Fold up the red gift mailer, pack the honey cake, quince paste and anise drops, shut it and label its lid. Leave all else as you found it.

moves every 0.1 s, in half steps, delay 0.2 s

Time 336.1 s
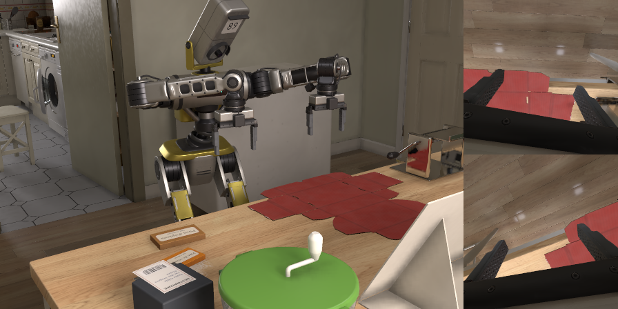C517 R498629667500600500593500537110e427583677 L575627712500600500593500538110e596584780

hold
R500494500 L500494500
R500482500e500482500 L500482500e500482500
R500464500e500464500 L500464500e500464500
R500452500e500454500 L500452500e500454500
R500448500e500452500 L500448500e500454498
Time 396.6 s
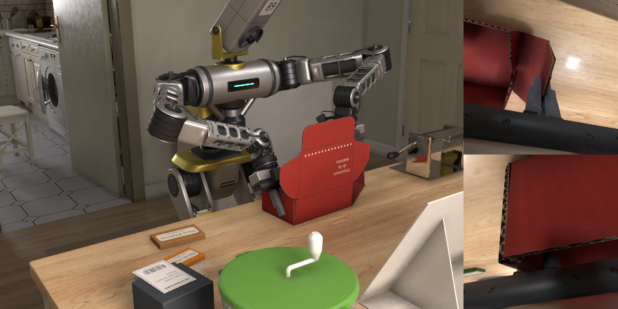C517 R531657607532582452583500556009e456588596 L579639651508600505582491557002e612565704

L490500490494500510527
L498506496490500516500
L498506498488500518540
L502510500486500522529
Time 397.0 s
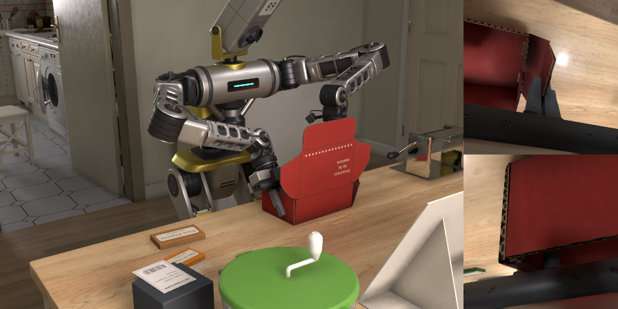C517 R531657607532582452583500556009e456588596 L575637649510599506582489556026e612565702

L508514504482500526529
L510516504480500528500e523526570
L510516504480500528521e519524572
L508520504482502530500
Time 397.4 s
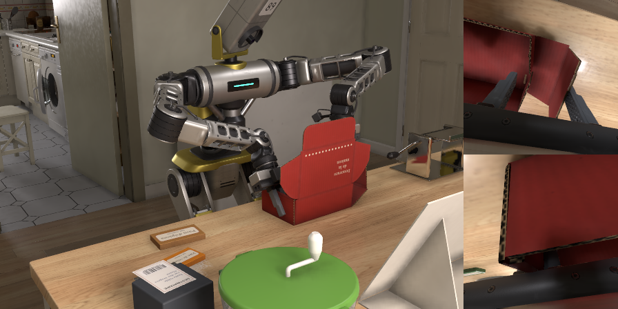C517 R531657607532582452583500556009e456588596 L576639649493600494582509556080e616570715

L508522504482502530505
L510524502482500528500
L508526502482498528504
L504528500480500528500
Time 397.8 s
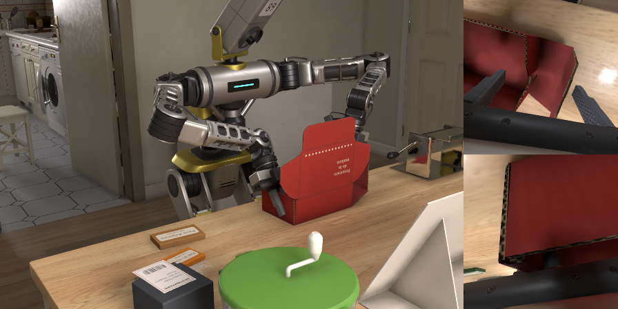C517 R531657607532582452583500556009e456588596 L577643651471594481578535553106e619577728

L500526498480500526500
L486518486484500522500
L472504476486500520500
L474480480484500524500
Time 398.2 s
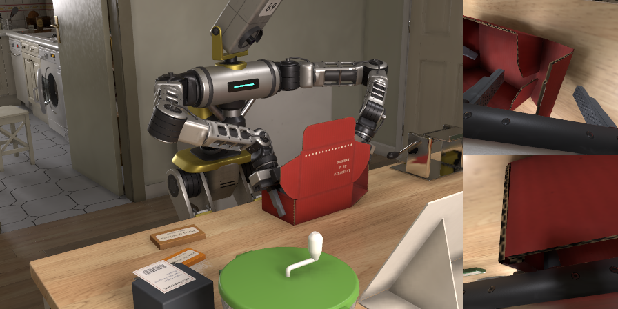C517 R531657607532582452583500556009e456588596 L578648651454583468568556546110e619584736

L484458488482500528500
L484446488480500530500
L478446482478500532500
L470460476480500530500
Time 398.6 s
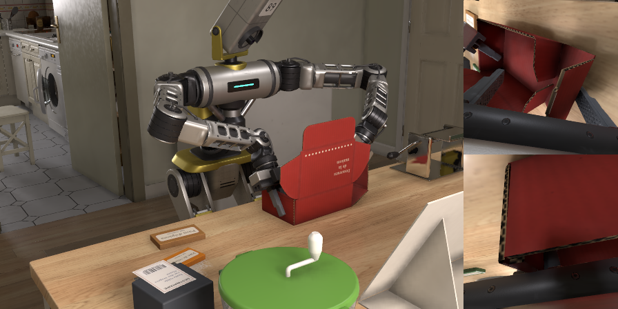C517 R531657607532582452583500556009e456588596 L573642647439568459556573538110e618587739

L466478474484500524490e500514490
L478504482
L496526494504500498467
L502532500514500484500
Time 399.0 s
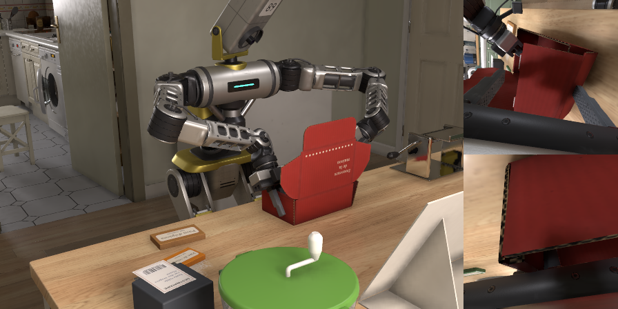C517 R531657607532582452583500556009e456588596 L566635643428549451541587527100e618590738

L498524498518500474493
L494520494520500470500
L496520494522500468500
L496518494522500468497
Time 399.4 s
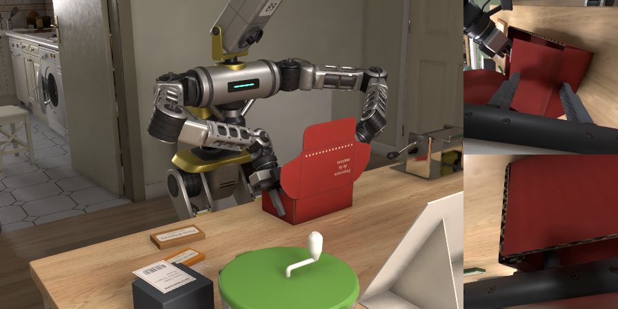C517 R531657607532582452583500556009e456588596 L566640643436563456552578535064e619586733

L496518494522500470496e498460446
L498518494522500470500
L496518494522500468500
L496516496524500468500
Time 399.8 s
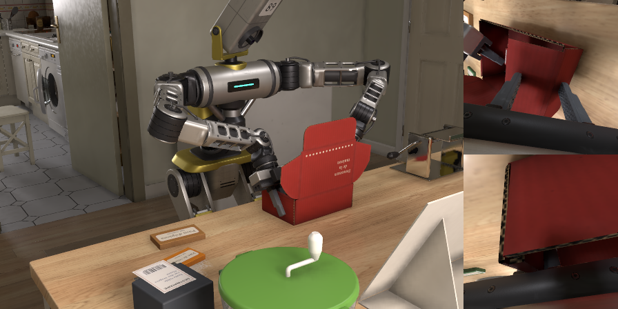C517 R531657607532582452583500556009e457588596 L565644642453582468568557546060e618578721

L496514496522500470500
L500516494518498468500
L502516492516498466496e471468432
L504516492512498466500e465468432
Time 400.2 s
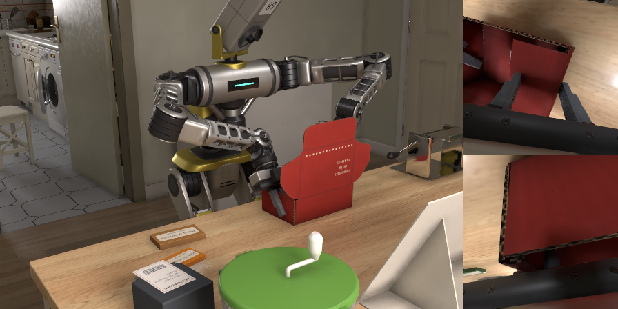C517 R531657607532582452583500556009e457588596 L564646642475595482579531554060e615571707

L506516490508498466496
L510518486498498468500
L514518482486500472495
L518518482476500476500
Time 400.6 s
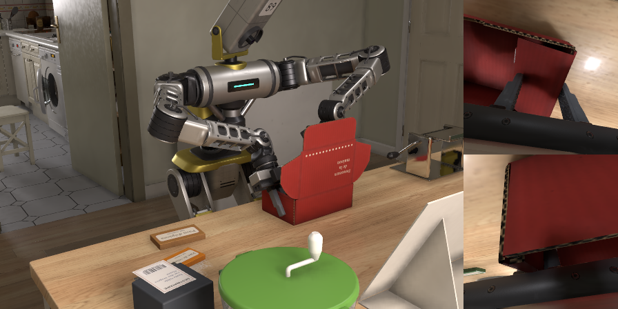C517 R531657607532582452583500556009e456588596 L566649640502599489582505557055e608565695

L522520478470500478493
L524520480468500478500
L524520480468500480494
L524516484470500478500
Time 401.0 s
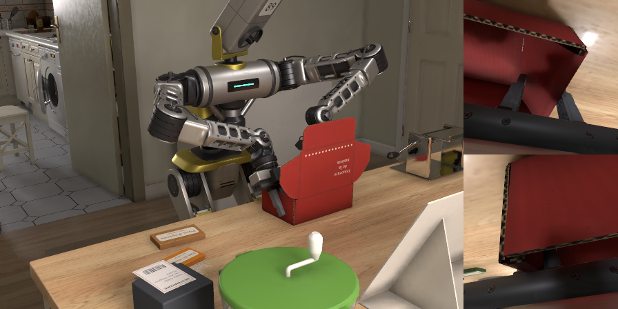C517 R531657607532582452583500555009e456588596 L570652637520594472582500557043e607566693

L524514486472500480494
L520506494482500488500
L518500502492500496484
L514494504
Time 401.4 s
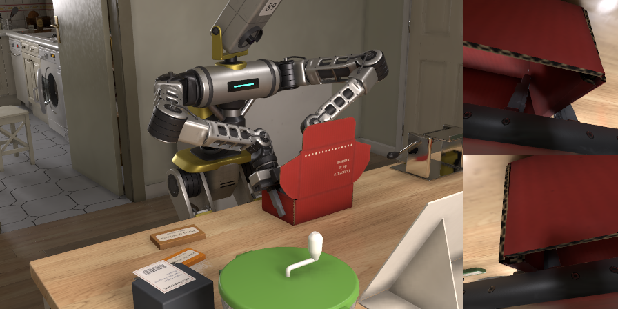C517 R531657607532582452583500555009e456588596 L574655634532582453583500556033e608571693

L514492504
hold
L510498500502498496491
L510500500502498496491
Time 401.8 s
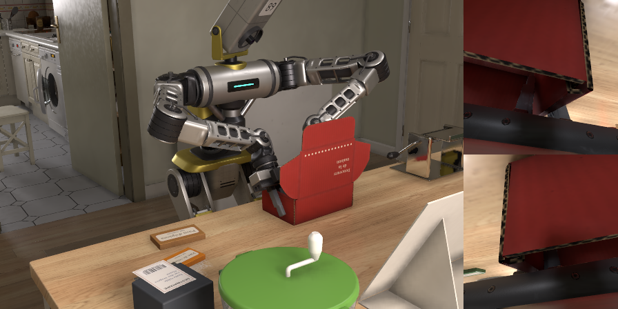C517 R532657607533582453583499556009e456588596 L575653635531581450583502556018e609570695

L504500498502500498494
L504500498502500498495
L502500498500500500495
L502500498500500500495
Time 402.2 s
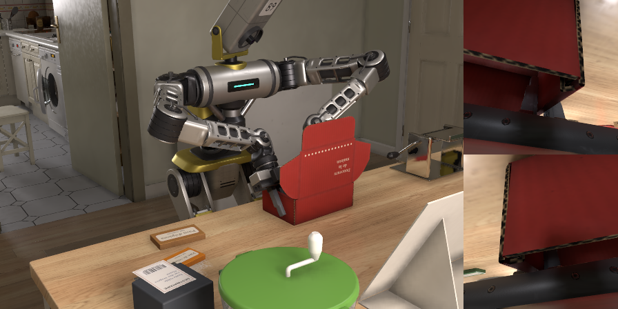C517 R532657607532582452583499555009e456588596 L576653635533581451583500556009e609570695

hold
hold
L502508496500500502507e506516506
L502518498e506528506
L502524498e504534504
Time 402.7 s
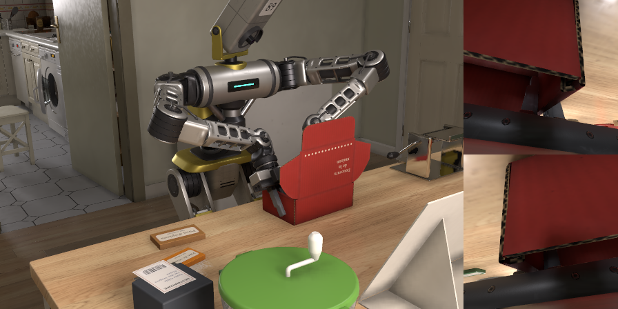C517 R532657607532582452583499555009e456588596 L576653635534581452583499556009e609571695

L500528498e502534500
L500534498502498502507e500532496
L500538500e498526494
L500532498500500500500e496520492
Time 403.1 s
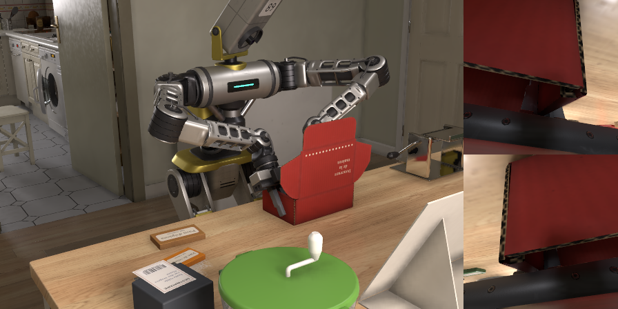C517 R532657607532582452583500555009e457588596 L576655635534580451583500556010e610576696

Le496520492
L502530498
hold
R498522498 L502526498498500498490
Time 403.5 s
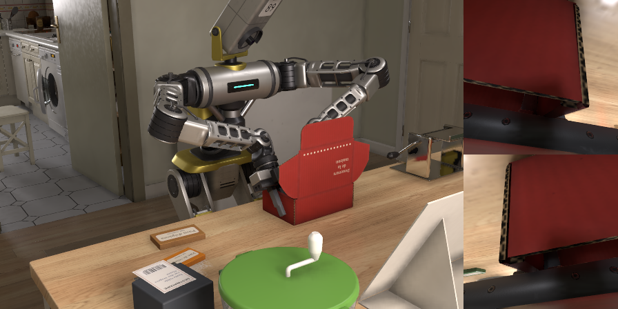C517 R532657607532582452583500555009e457588596 L576656635533582452583500556010e610576696

R500510498 L502512498
R500494502498500498513 L500494500498500500513
R492468512502498502500e498474498 L492470510502500502500e502472506
R484440526508498506507 L480446526506500504500
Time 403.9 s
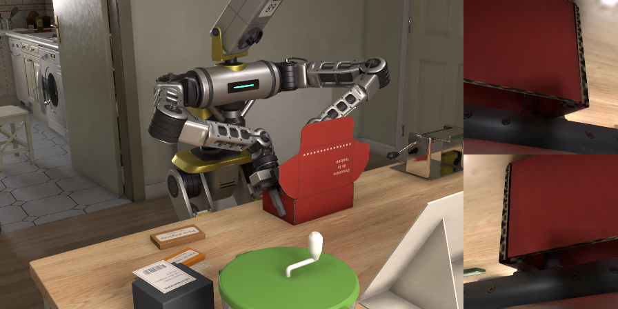C517 R532657607532582452583500555009e456588596 L576656635533582452583500556010e611576697

R474426534512498508500 L474430540510500508500
R468426534514496510500 L474430542514500510503
R460444514512486512500 L484442534512508506500
R454468492508476514500 L494460522510516504500
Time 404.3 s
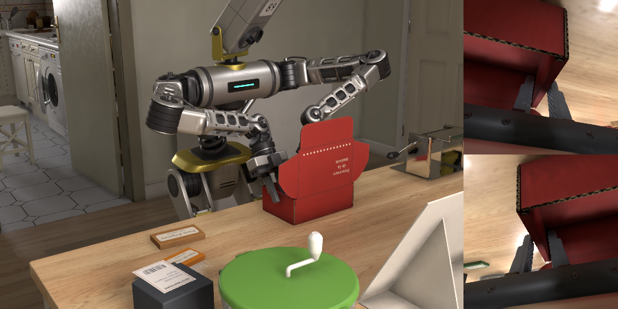C517 R528644612529586458582500557024e453579596 L572644641529586457583500556026e611566702

R448484478504468514500 L502474514508526502500
R444490472502464512500e410482515 L506480510506532500500e508482544
R442492469502464512500 L508482510506536498500
R442492467502464514500 L510480510506536498500
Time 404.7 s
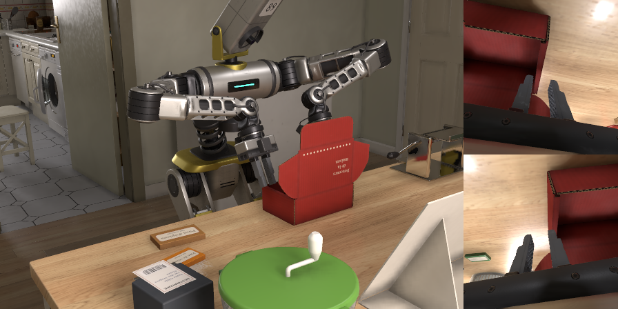C517 R517637611527591468570504571024e436574598 L571636646521589460590499543026e613561711

R442494469502464514500 L512482512506536500500
R442496469502466514500 L512482510506536500500
R444498468502466514500 L512482510506536498500
R444500470504464514508 L512482510506536498503
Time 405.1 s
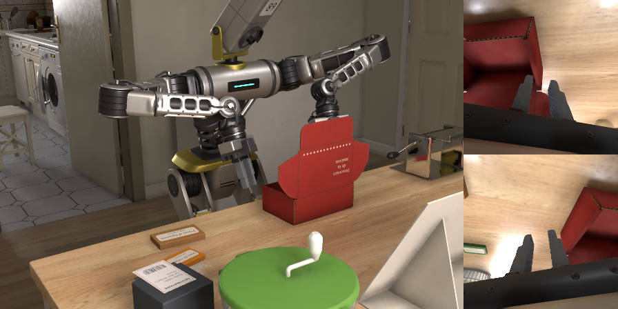C517 R504635604526594477548508588024e418574604 L574631648510591459598497518026e615560722

R446504472504464514500 L512482510506536498500
R448506472502464512510 L512482512506536498500e500498534
R448508472502464512500 L512482512506536500500e500498532
R448508474502464514511 L512482512506536500500
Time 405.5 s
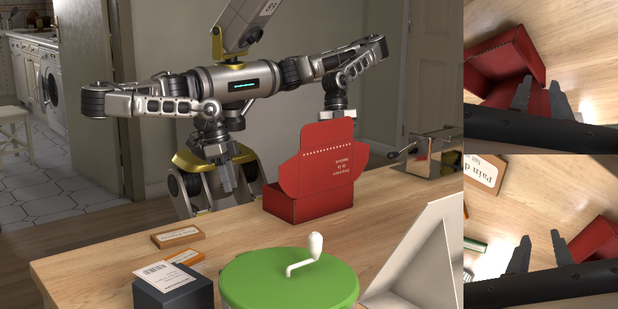C517 R492635598521597486522509597043e408576610 L576627651501592462599495490029e616560730

R448508474502464514500 L512482512506536498500
R448510474502464514511 L512482512506536498500
R448510472502464514500 L512480512506536498500
R446510472502464514511 L514482512504536498500
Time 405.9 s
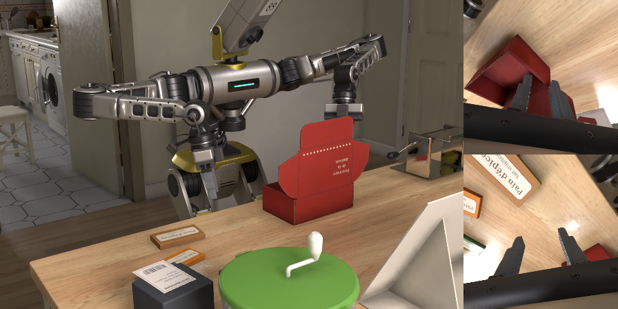C517 R481636592515599493495507600064e403577614 L579623653491594467593496464029e616561735

R446508472502464514500 L514482512506536498500
R448508474502466512510 L512482514506536500500
R450508474502466512500 L512482512506536500500
R452508476502468512511 L514482512506536498500e498494500
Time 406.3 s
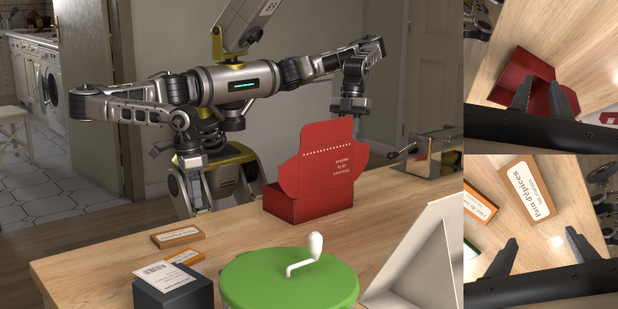C517 R469638586506600498468504595086e400578616 L582618656484595474580497440029e616562738

R470504484500480508500 L514480512506536498500e498490498
R490502494 L512482512506532498500
L508490508504520500500
hold
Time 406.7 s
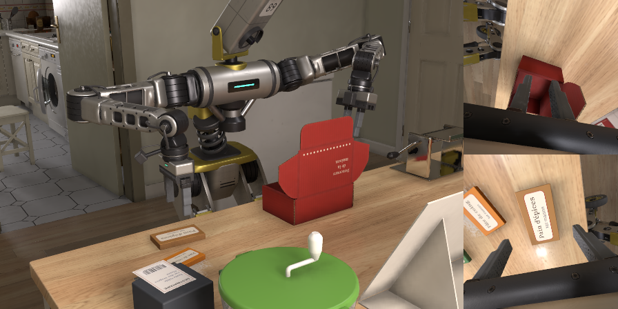C517 R461639582500600500451500587096e399579617 L585614659479596483561499421029e616561737

hold
L500500500
hold
hold
L500500502
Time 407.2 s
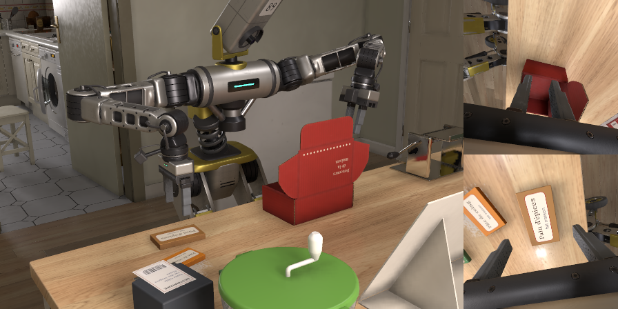C517 R461640582500600500451500587096e399579617 L585613659478597486556501417029e616561737

R500498500
L500500502
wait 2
R496524500
R496548498500502500500
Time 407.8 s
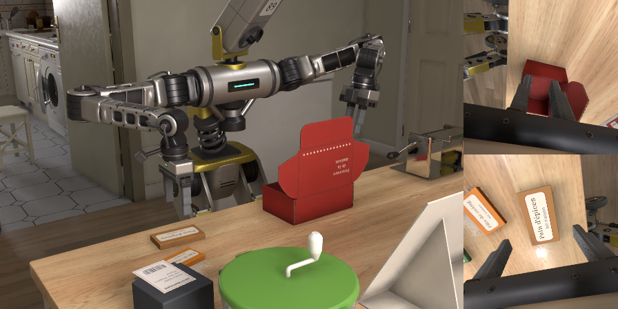C517 R461639582500600500451500587096e399579617 L585613660478597486557500418029e616561737

R496558496
R498554498
R498548500
R498544500e508500492 Le500500502
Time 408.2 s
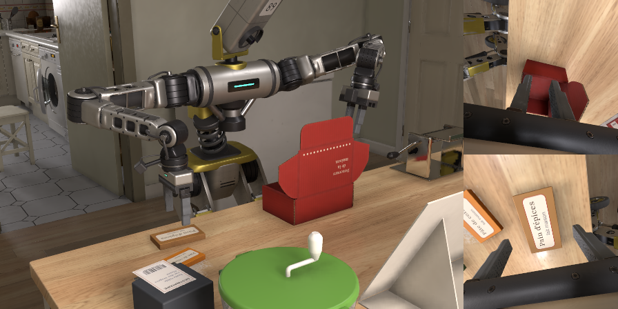C517 R460649582500600500452500588096e399580617 L585613660478597486557500418029e616561737

R500540500
R500534498
R500522500
R500508500
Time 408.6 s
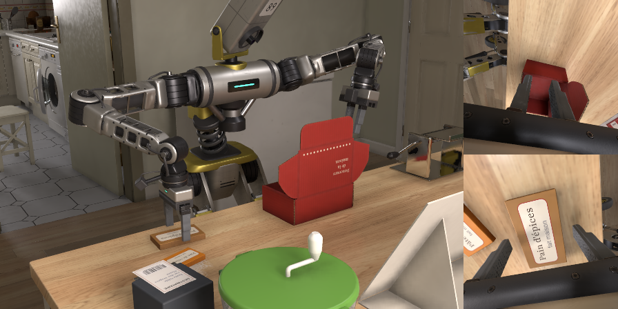C517 R460658582500600500452500588096e401581615 L585613660478597486557500418029e616561737

hold
R500500500500500500470
hold
hold
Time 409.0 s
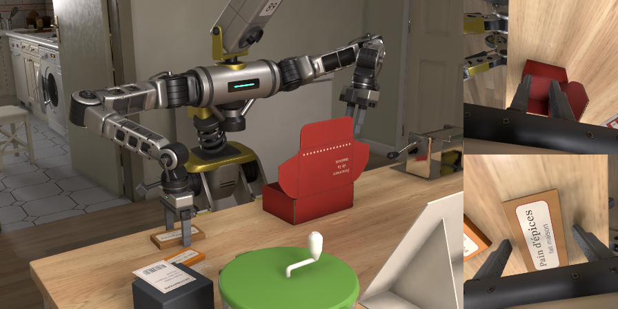C517 R460660582500600500452500588096e401581615 L585613660478597486557500418029e616561737

hold
hold
R500500500500500500496
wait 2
R500470500
R502440502
R522424510
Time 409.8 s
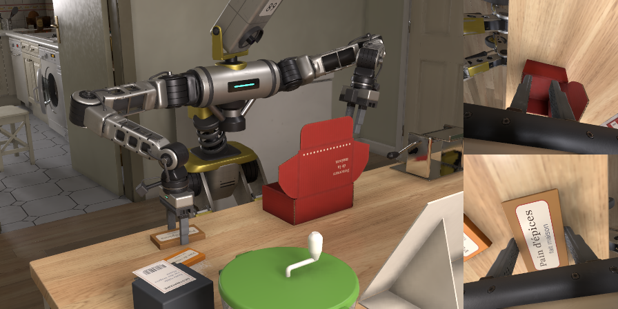C517 R460660582499600500452500588070e401581615 L585613660478597486557500418029e616561737

R544426520
R566442527502496500500
R582460533500494500500e554478460
R590470537500496500500e566472455
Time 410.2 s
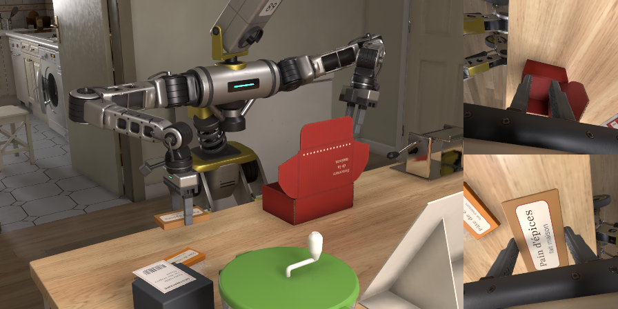C517 R467644584500600500451500587070e403578613 L585613660478597486557500418029e616561737

R590470539500496500500
R588472539500496500500
R590474541500494500500
R590480543
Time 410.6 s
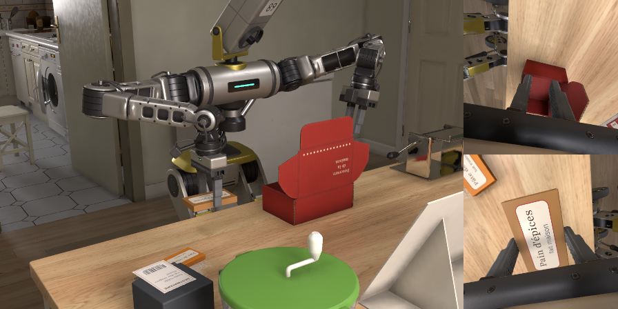C517 R486637592499600500448500586070e418572604 L585613660478597486557501418029e616561737

R588486547502498498500e586480475
R586494551502498498500e590480481
R586498553
R586502553500498500500
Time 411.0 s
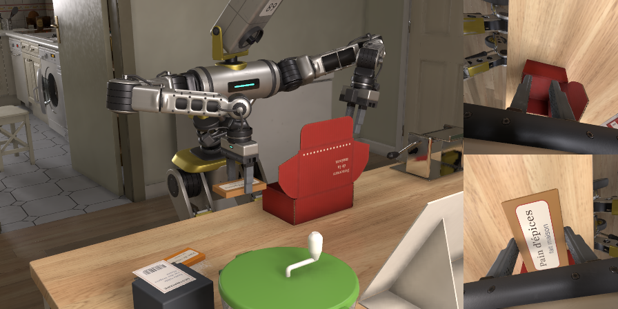C517 R506634602499600500446499584070e437568598 L585613660478597486557500418029e616561737

R586502555
R586502555500498498500
R586504555500498498500e594496511
R584504553e596496519
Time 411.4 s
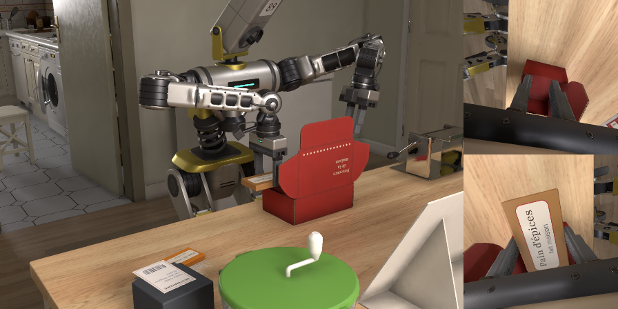C517 R525634614499600500445499584070e459568597 L585613660478597486557500418029e616561737

R582502553500498500500e594500525
R572502547e578504525
R558502537e560504523
R532500520
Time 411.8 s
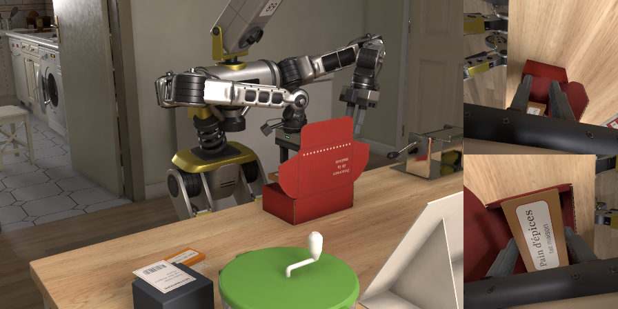C517 R543635626499600500444499583070e479568602 L585613660478597486557500418029e616561737

R510500506
hold
hold
hold
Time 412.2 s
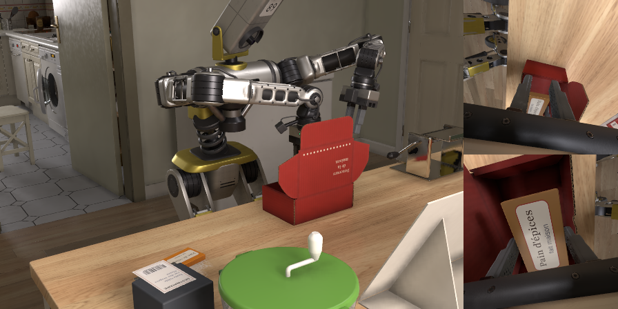C517 R549635630499600500444499583070e483568604 L585613660478597486557500418029e616561737

hold
R500522496
R502550494500502500500
R502570496 L500500500
R500578498
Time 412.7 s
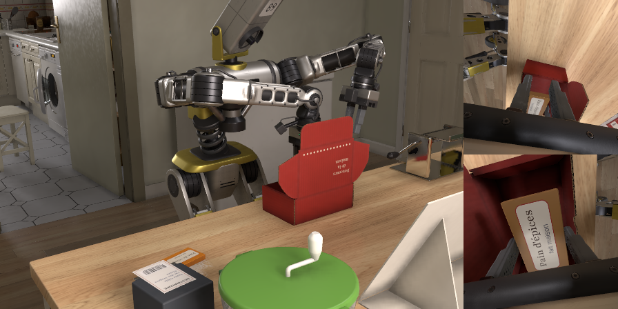C517 R549639629499600500444499583070e483571604 L585613660478597486557500418029e616561737

R500568500
R500554500e506522502
R500540500
R500532500
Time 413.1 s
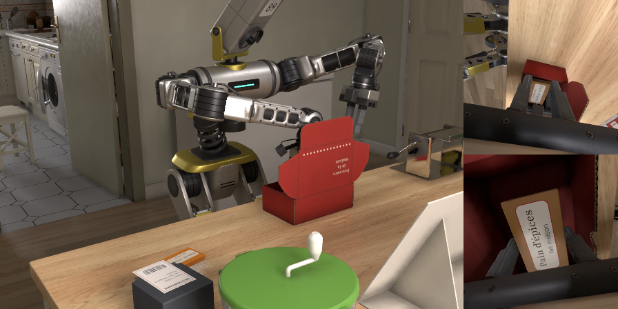C517 R549654629499600500444499583070e485579604 L585613660478597486557500418029e616561737

R500518500
R500506500500500500514
hold
hold
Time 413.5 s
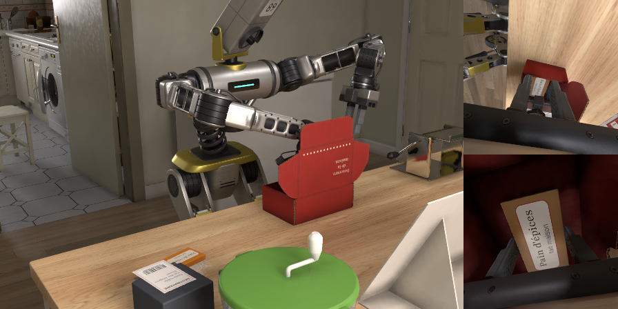C517 R549659629499600500445499583070e486581604 L585613660478597486557500418029e616561737

hold
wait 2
R500470500
R498438500
R498416502
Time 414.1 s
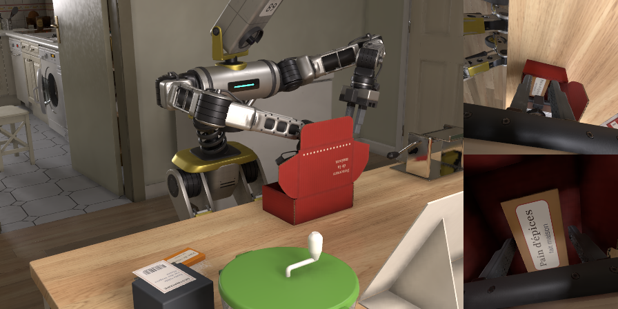C517 R549659629499600500444499583084e485580604 L585613660478597486557500418029e616561737

R494408500e482448496
R476418486e466452490
R452440470500498500500e444464482
R430468457500496500500e424480477
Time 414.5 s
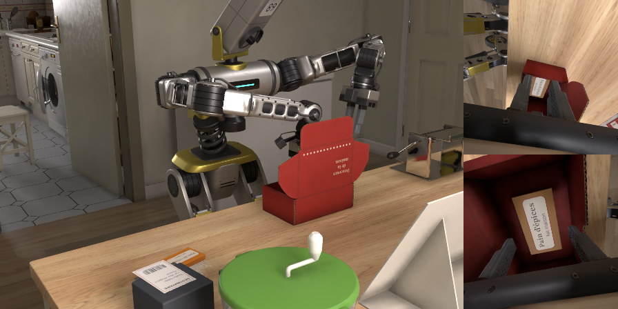C517 R548640628500600500444500583084e480570603 L585613660478597486557500418029e616561737

R418486449e408492475
R414496447500498500500e406498481
R414498447500496500500e402500487
R414498447500496502500e400504493
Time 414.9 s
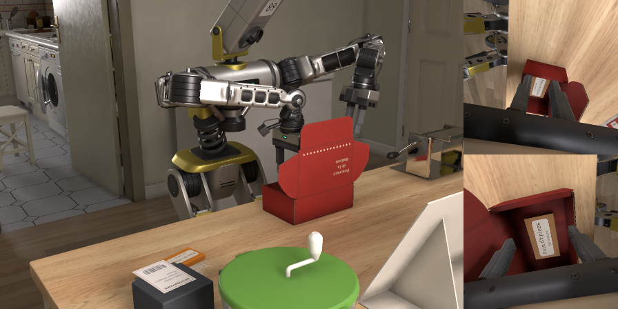C517 R532634619500600500443500582084e461567598 L585613660478597486557500418029e616561737

R414498445500496502500e406504501
R414498445500496502500
R414498443500496502500
R419500439500496500500
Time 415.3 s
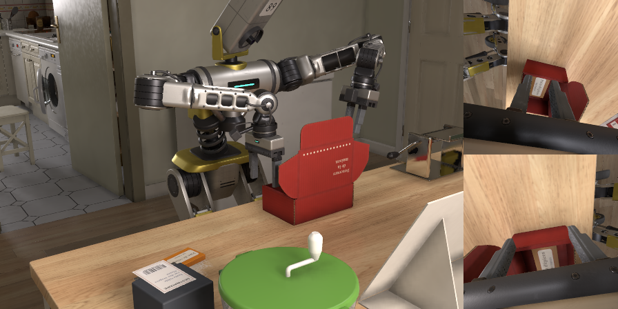C517 R513634607500600500440500580084e440568598 L585613660478597486557500418029e616561737

R425504433500494500500
R431508425500492502500
R437510421500492502500e456508516
R441512417498492500500e466506514
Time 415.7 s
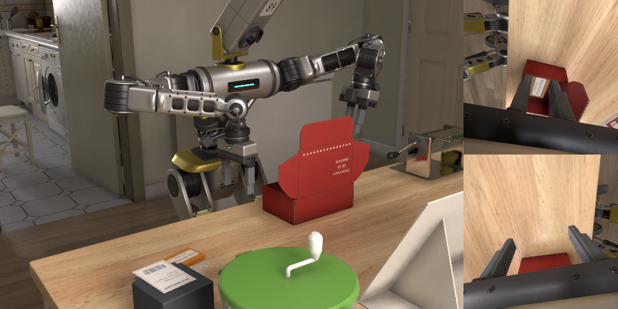C517 R496634593500600500437500578084e423572602 L585613660478597486557500418029e616561737

R443512416498492500500e472506512
R443514416500492500500
R445512414500490500503
R445512414498490500500
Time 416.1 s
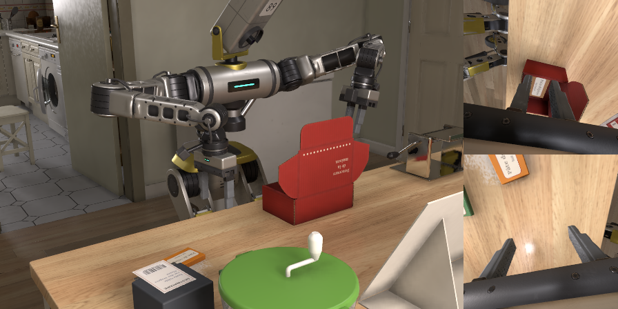C517 R483637575500600500432500574084e417573604 L585613660478597486557500418029e616561737

R445512418498492502500
R451512428498492500500
R463510442498494500500
R480504468
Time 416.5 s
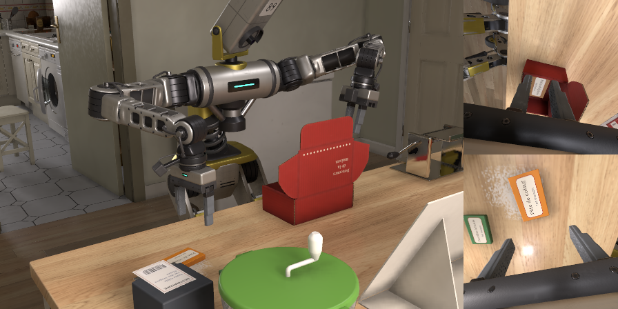C517 R471639557499600501428499569087e417576604 L585613660478597486557500418029e616561737

R494500490
hold
hold
R500524498
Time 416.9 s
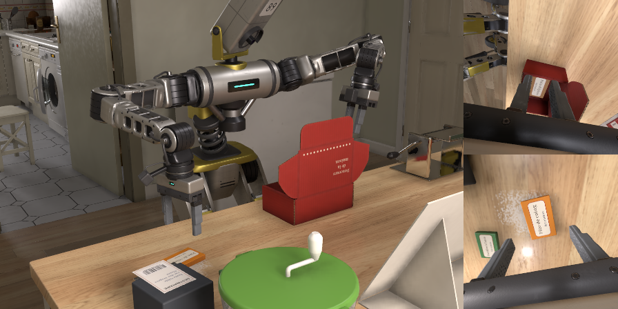C517 R467640551500600500426500568087e418576604 L585613660478597486557500418029e616561737

R498546496e508506496
R498554496500502500500
R498548496
R498546498
